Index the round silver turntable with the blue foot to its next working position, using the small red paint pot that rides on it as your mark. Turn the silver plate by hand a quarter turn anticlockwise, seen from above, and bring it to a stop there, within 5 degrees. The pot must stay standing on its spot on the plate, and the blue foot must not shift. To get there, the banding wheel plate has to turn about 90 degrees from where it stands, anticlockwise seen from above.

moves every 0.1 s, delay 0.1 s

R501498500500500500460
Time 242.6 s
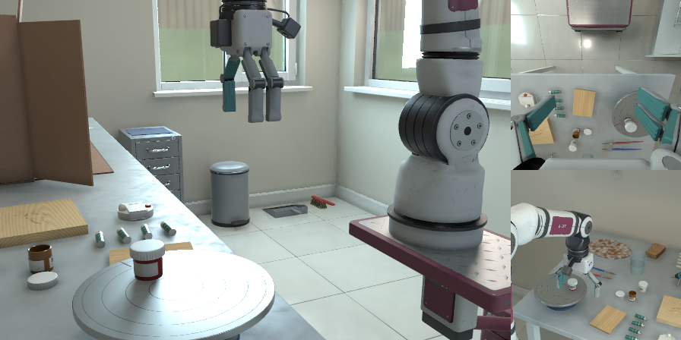C513 R494524436500600500540500409120e572434464

R501498496500501500460
R501498489500502500460
R501498478500504500460
R501497466500506500460
R502498456500507500460
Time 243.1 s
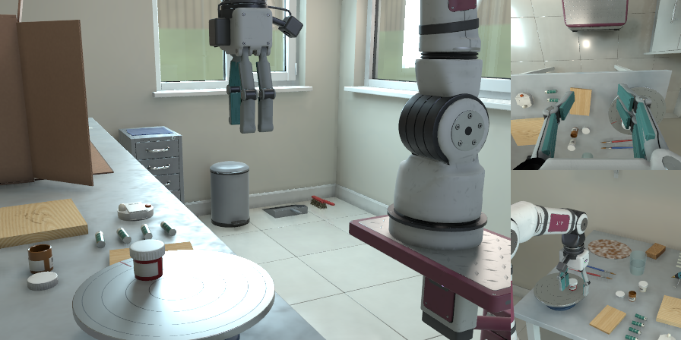C513 R494524427500600501535501406059e569434462

R502500450499508500500
R502503447499509500500
R502506447499509500500
R502511449499509500500
R502516451499509500500
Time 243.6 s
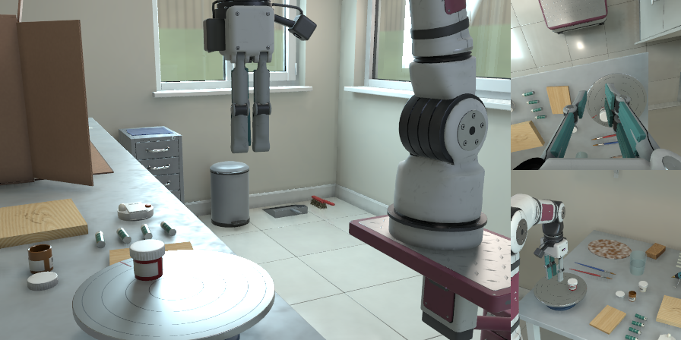C513 R494527399501600501519500402030e557437452

R502523455499509500500
R501531461499509501500
R500534473499508501500
R501535483500507500500
R501529492500506500500
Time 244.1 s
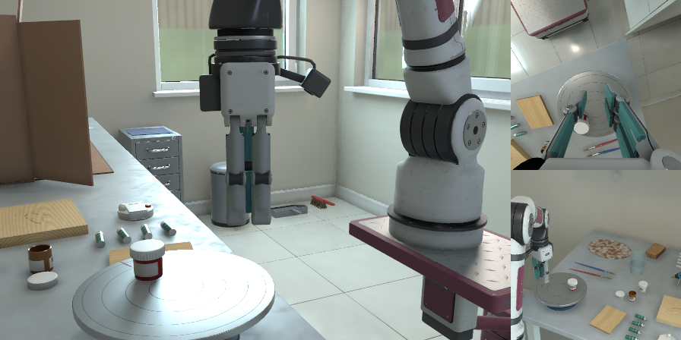C513 R495545380500600501503501400030e546444438

R501519498
R500508501499502501500
R500502501
hold
hold
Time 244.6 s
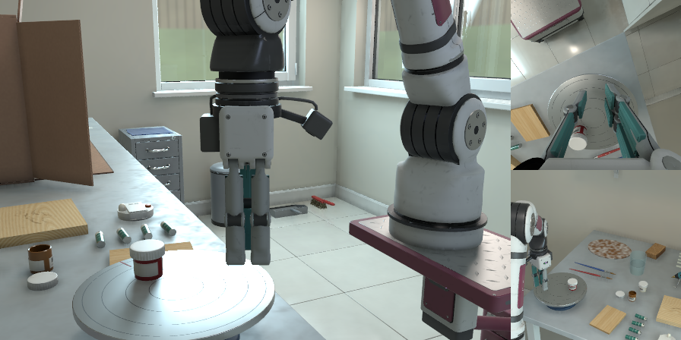C513 R495551379500600500499500400030e544445436

hold
hold
hold
R501496502
hold
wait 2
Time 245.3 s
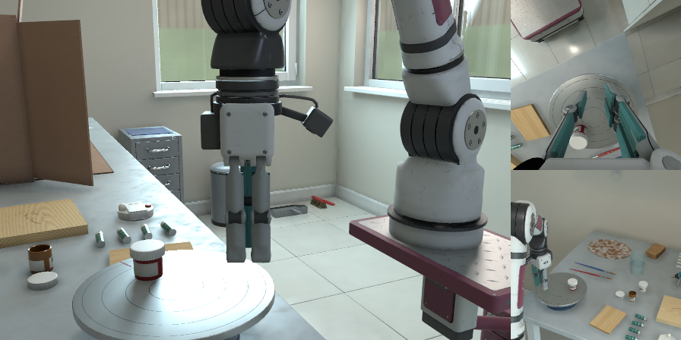C513 R495550379500600500500500400030e545445437

R501500502
R501504503
R501509504
R501513503
R501514502
R501513501
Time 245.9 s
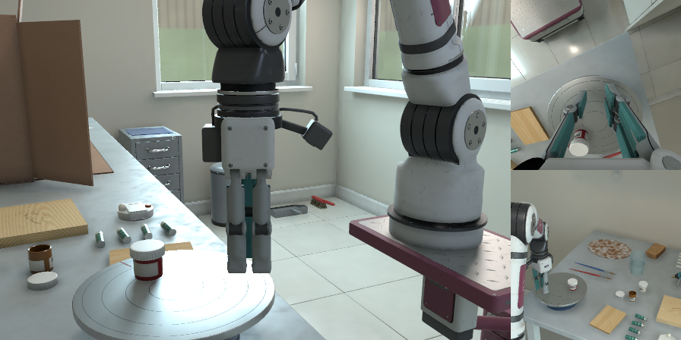C513 R495555380500600500500500400030e543446435

R501511501
R501507501499499500500
R501503501
R500501501500500500500
R500501501
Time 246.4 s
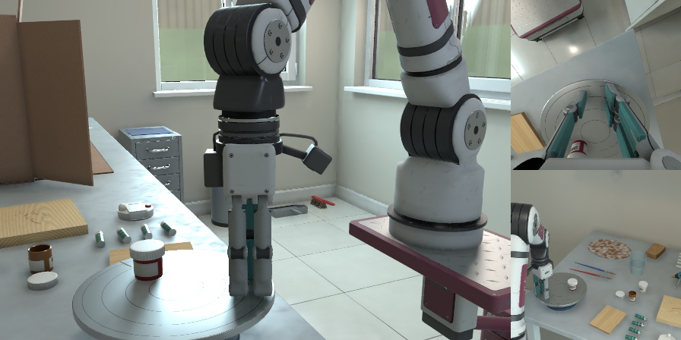C513 R495560380500600500500500400030e541447434

hold
R501501502500498500500
R501500504500495500500
R500500507499492500500
R500500509499489500500
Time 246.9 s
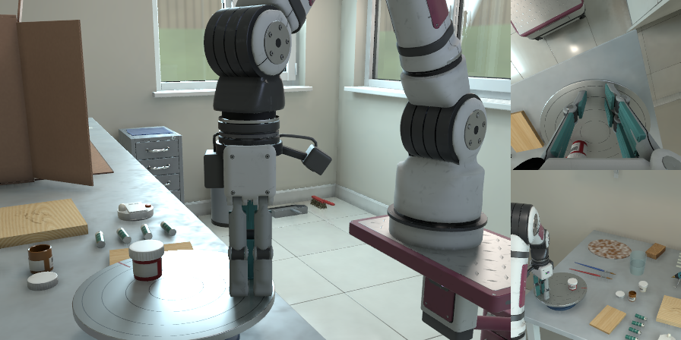C513 R495561381500600500505500400030e541446435

R499500511500485500500
R498501514500482500500
R497500514500482500500
R496500514500481500500
R495500513500481500500
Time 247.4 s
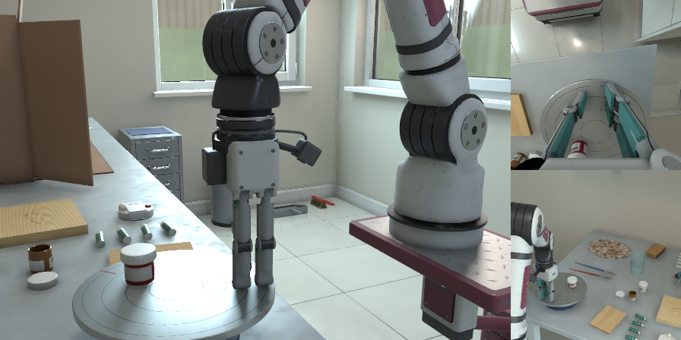C513 R494561388500600500535500406030e540445440

R494500513500481500500
R493500512499481500500
R492500512499481500500
R491500511500481500500
R491500510500480500500
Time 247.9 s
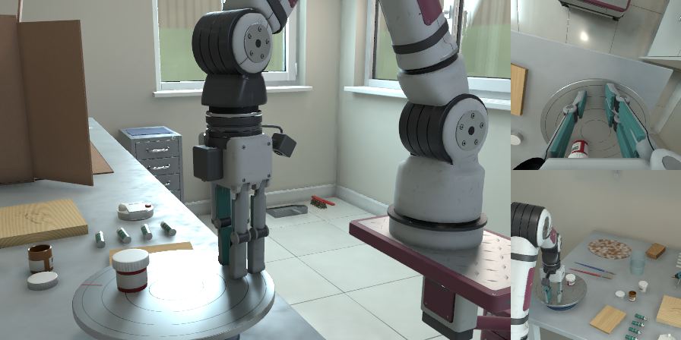C513 R490561394500600500565500424030e538445444

R491500509500481500500
R490500509500481500500
R489500508500481500500
R489500508499481500500
R489500506499481500500
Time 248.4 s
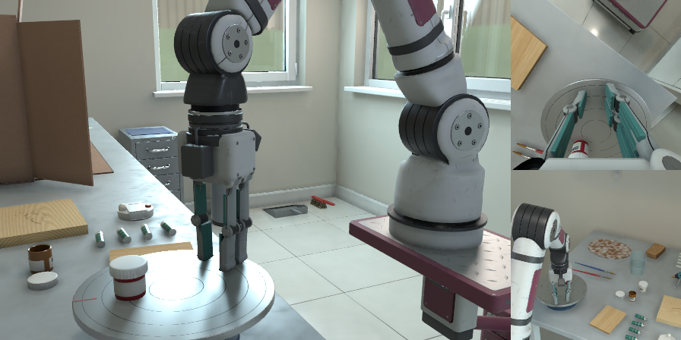C513 R485561398500600500586500450030e535446447

R488500506500481500500
R488500505500481500500
R488500504500483500500
R489500503500484500500
R491500502500486500500
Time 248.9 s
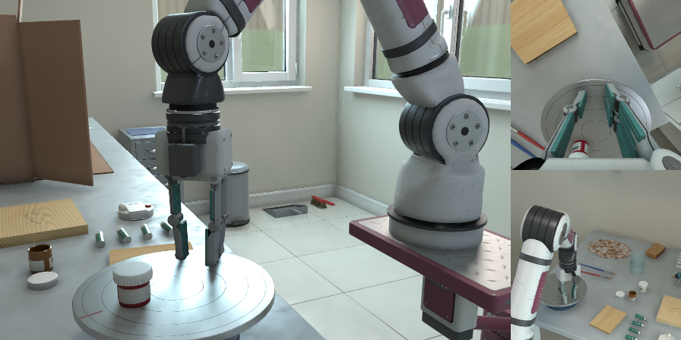C513 R477561401500600500599500485030e529449450

R493500502500489500500
R496500501500493500500
R498500501500496500500
hold
hold
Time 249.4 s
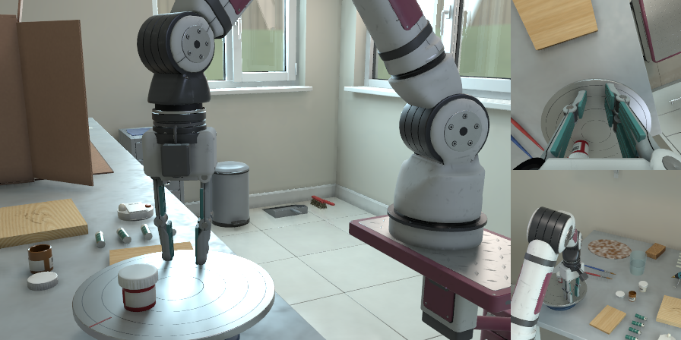C513 R475561401500600500600500500030e527450451

hold
R501497501
R500496501
R500490501
R501483501500500500540
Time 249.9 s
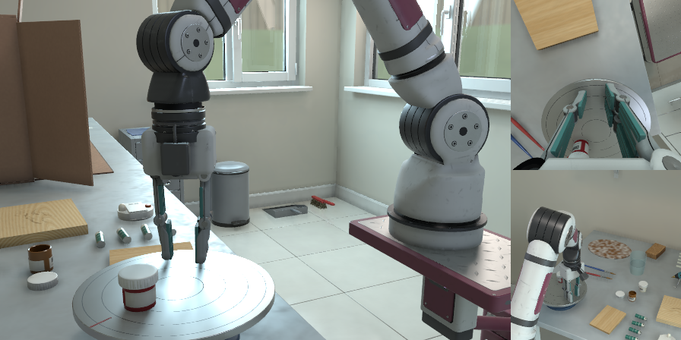C513 R474560401500600500600500500030e528449451

R502472501499500500540
R502464501499500500540
R505460503500500500540
R509460506501500500540
R516463511500500500536
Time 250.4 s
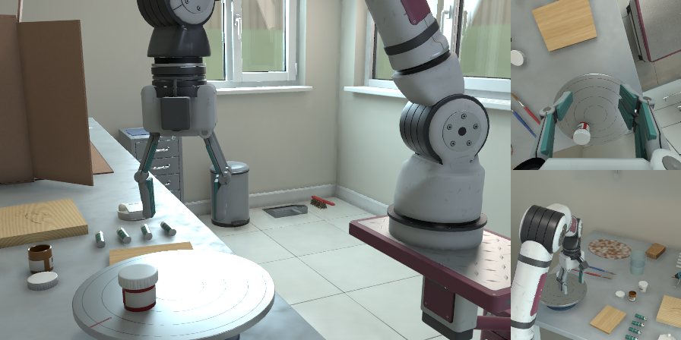C513 R475545402500600500600500500084e535445454

R523468514500500500500
R527476517
R527482517
R523487515
R516493510
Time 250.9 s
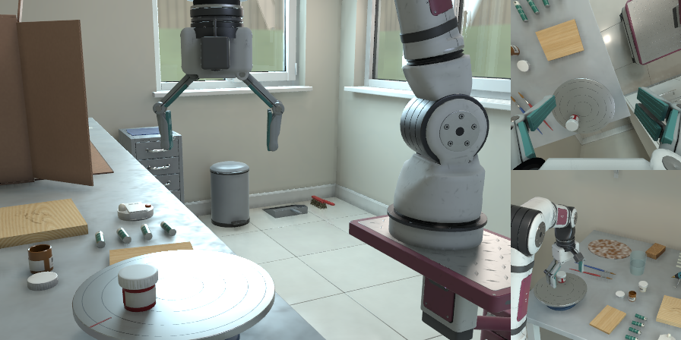C513 R489530410500600500600500500120e556437459

R508496505
R503498502
hold
hold
hold
hold
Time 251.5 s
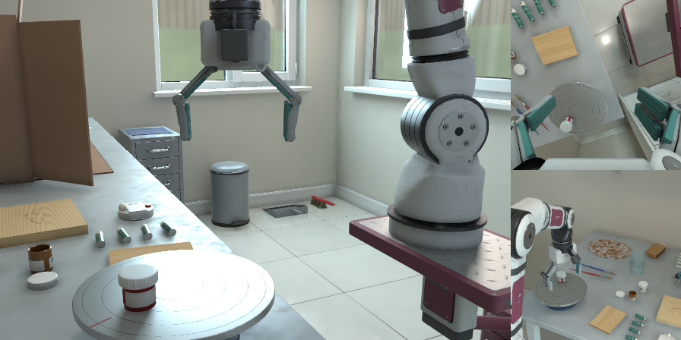C513 R491529412500600500600500500120e558436459

hold
hold
hold
hold
hold
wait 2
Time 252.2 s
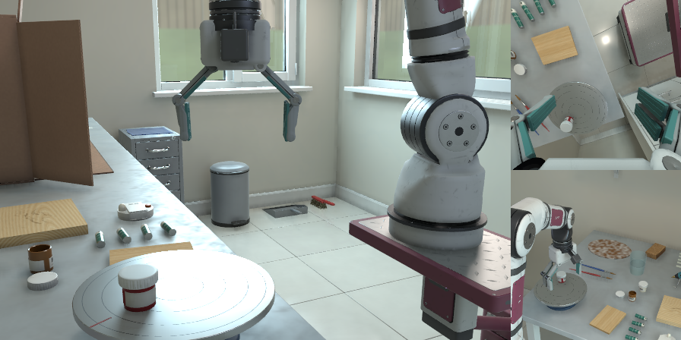C513 R491529412500600500600500500120e558436459

hold
hold
hold
hold
hold
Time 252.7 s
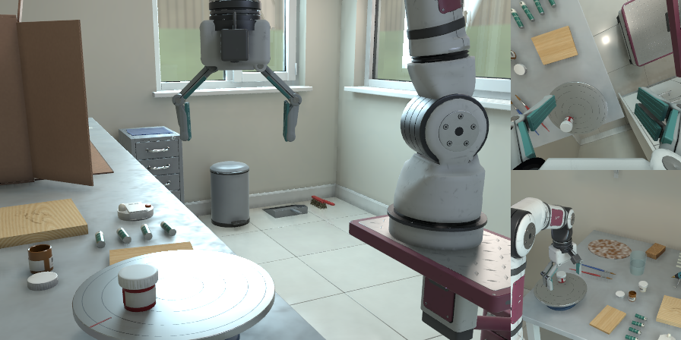C513 R491529412500600500600500500120e558436459

done
